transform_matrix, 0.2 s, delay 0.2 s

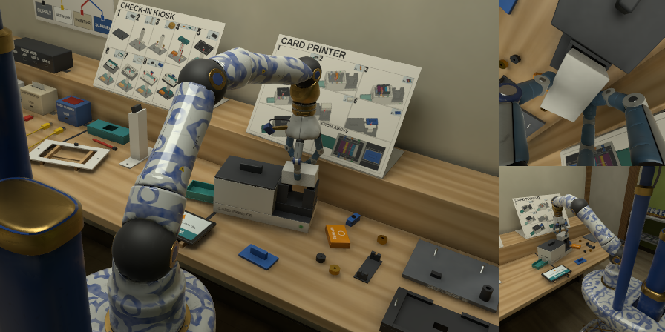R 615 -53 147, -5 -10 -99, 97 23 -7, 40, tips 0 -45 146, 5 18 139, -8 18 139. Base. Camera -497 -477 817, 77 40 -50, 49 -87 7
matrix: -0.237 0.970 -0.048 0.615 0.968 0.231 -0.100 -0.053 -0.086 -0.070 -0.994 0.147; gripper: 0.040; thumb: 0.000 -0.045 0.146; index: 0.005 0.018 0.139; middle: -0.008 0.018 0.139
base: 0.000 0.000 0.000

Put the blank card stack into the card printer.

matrix: -0.238 0.970 -0.059 0.614 0.969 0.233 -0.077 -0.052 -0.061 -0.076 -0.995 0.139; gripper: 0.025; thumb: 0.000 -0.003 0.130; index: -0.009 -0.007 0.123; middle: 0.006 -0.008 0.123
